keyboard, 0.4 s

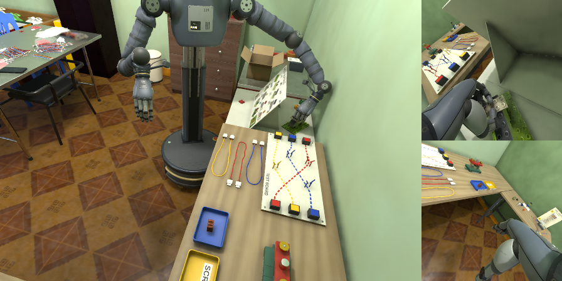R -225 584 822, 0 100 0, 18 0 -98, 96, tips 15 -12 123, 21 106 124, 4 106 125, -13 107 122, -28 104 102. L 556 771 1091, -6 98 16, 74 -6 67, 4, tips 18 -31 107, 19 -56 108, 6 -44 74, -10 -40 66, -21 -39 59. Base. Camera 845, 4 67 74, 100 -7 0

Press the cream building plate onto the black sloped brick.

L> f7 x4 thumb 0 -5 0 index 1 3 0
